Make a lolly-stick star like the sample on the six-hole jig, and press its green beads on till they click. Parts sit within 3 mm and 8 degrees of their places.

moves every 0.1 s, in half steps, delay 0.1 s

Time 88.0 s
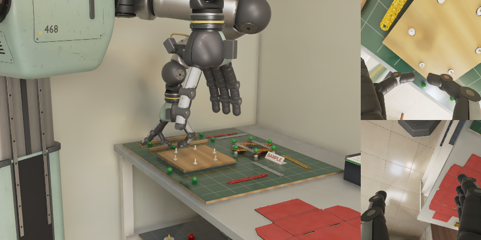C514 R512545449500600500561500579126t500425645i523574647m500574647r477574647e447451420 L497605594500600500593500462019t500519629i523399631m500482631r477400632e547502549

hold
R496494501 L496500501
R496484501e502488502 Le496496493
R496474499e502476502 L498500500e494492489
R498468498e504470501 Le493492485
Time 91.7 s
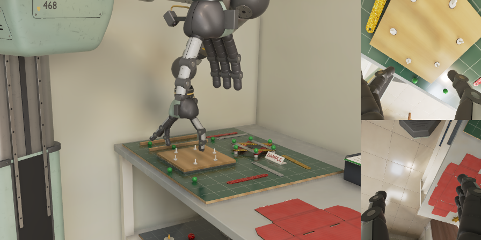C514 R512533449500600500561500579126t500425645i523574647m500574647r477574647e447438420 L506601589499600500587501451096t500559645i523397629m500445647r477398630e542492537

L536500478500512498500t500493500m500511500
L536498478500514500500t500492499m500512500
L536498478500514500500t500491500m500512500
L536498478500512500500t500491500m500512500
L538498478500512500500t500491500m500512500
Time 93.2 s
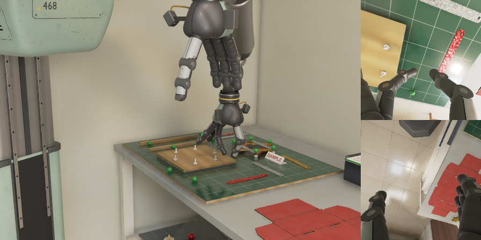C514 R512533449500600500561500579126t500425645i523574647m500574647r477574647e447438420 L538602572499600500564501423019t500523645i523397629m500486647r477398630e531484514

L536500478500512500500t500497500i500500501m500499500r500499499
L538500478500512500500t500496501m500497501
L536498478500514500500t500497501
L534498479500514498500t500498499m500503499r500499499
L531502481500512498500t500498500m500499500r500498498
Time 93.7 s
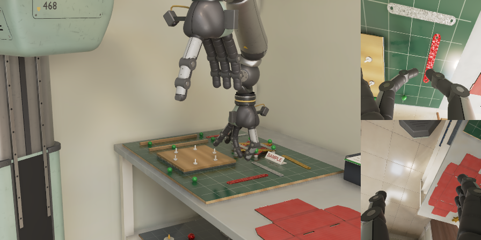C514 R512533449500600500561500579126t500425645i523574647m500574647r477574647e447438420 L548602566499600500554500416012t500518645i523398629m500487646r477399631e529483512

L520514488500510500500
L511526492500508500500
L503526495
L500522498e503512505
L498510500
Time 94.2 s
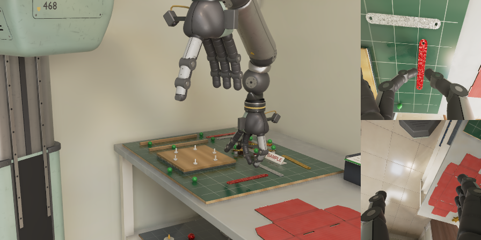C514 R512533449500600500561500579126t500425645i523574647m500574647r477574647e447438420 L554607563499600500547500412011t500516645i523398629m500487646r477399631e529487513

hold
L496498501
hold
L498500500
L498510500500502500500
L496522503
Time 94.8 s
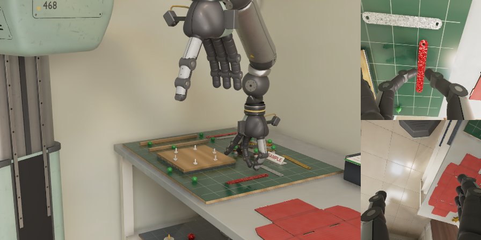C514 R512533449500600500561500579126t500425645i523574647m500574647r477574647e447438420 L554608563500600500547500412011t500516645i523398629m500487646r477399631e529487513

L496526503
L498526500t500498500m500501500r500498498
L498518500t500495500m500504500
L498510498e493520497
L498502498t500495500m500505500
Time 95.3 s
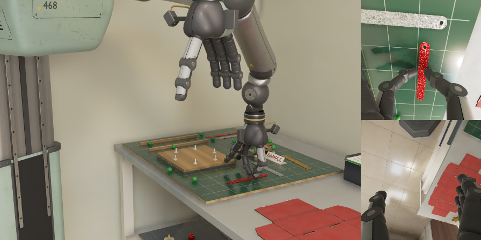C514 R512533449500600500561500579126t500425645i523574647m500574647r477574647e447438420 L554615563499600500546500411009t500514645i523398629m500488646r477400631e530492515

Lt500495500m500505500
Lt500495500m500505500
Lt500499500m500501500
L496502501t500497498i500502502m500505497r500499499
Li500505504m500505497r500501501
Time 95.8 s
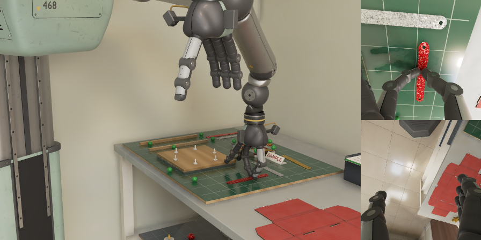C514 R512533449500600500561500579126t500425645i523574647m500574647r477574647e447438420 L554615563500600500546500411000t500510645i523398629m500492647r477400631e529493514

Li500506505r500502502
L496500501i500506505m500505498r500502502
L496494501i500506504r500502502
L496488501i500506504e492504491
L498480500e492500489
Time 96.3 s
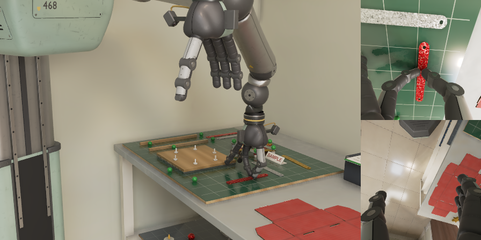C514 R512533449500600500561500579126t500425645i523574647m500574647r477574647e447438420 L554615563500600500546500411001t500510645i523406636m500492646r477403634e529493514

L496478501
L498484500
hold
hold
L489486508500494500500
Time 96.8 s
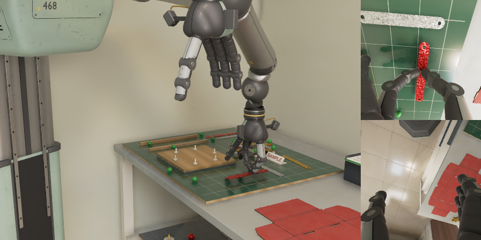C514 R512533449500600500561500579126t500425645i523574647m500574647r477574647e447438420 L554611563500600500546500411001t500510645i523409637m500492646r477404635e528493512

L478470521500488500500
L461458541500484500500
L445454558500482500500
L431468571500480500500
L426484577500478500500
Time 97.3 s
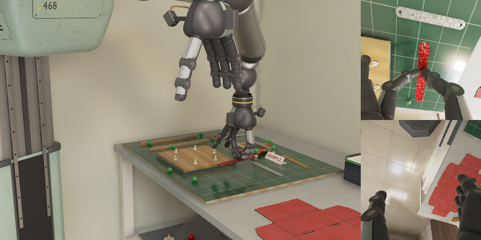C514 R512533449500600500561500579126t500425645i523574647m500574647r477574647e447438420 L544603573500600500557500418001t500510645i523409638m500492646r477404635e530489514

L426496577500480500500e533518552
L424498579500480500500
L422498579500480500500
L424498579500480500500
L424498577500478502500
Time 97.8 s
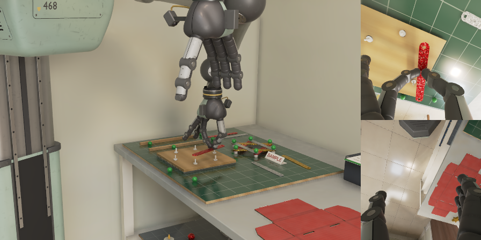C514 R512533449500600500561500579126t500425645i523574647m500574647r477574647e447438420 L525602594500600500572500431001t500510645i523409638m500492646r477404635e539495529

L428500574500478502500
L437506562500480500500
L452514547500482500500
L471516528500488500500
L486516511500494500500
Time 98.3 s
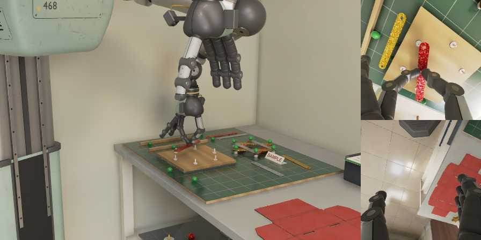C514 R512533449500600500561500579126t500425645i523574647m500574647r477574647e447438420 L509604610500600500584500445001t500510645i523409638m500492646r477404635e544504552

hold
L496502499
hold
hold
hold
